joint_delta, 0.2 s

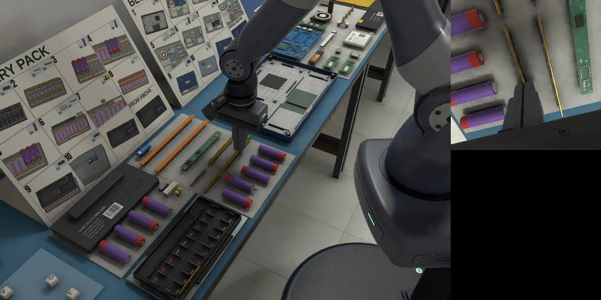R joints 23 41 105 0 35 -80, 411 -149 24, 0 0 -100, 84 -55 0, 0. Torso joints 515. Camera 464 591 687, -2 -74 -68, -100 4 -1

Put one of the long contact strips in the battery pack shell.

R500490501500510500499
